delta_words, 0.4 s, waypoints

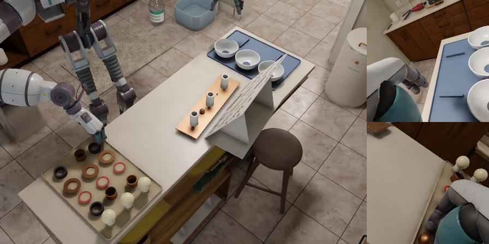R -374 1241 915, 1 100 1, 76 0 -65, 16, tips 21 32 153, 23 82 155, 9 54 93. L 223 1073 1639, 0 100 -1, -99 0 14, 119, tips 22 14 152, 34 -130 153, 9 -130 155. Camera 1267, 0 78 63, 100 0 0

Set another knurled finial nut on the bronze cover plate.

R down 1 tipaway 0 close 8t500505500i501495500m500500500 L right 0t500500500i499501500m500500500
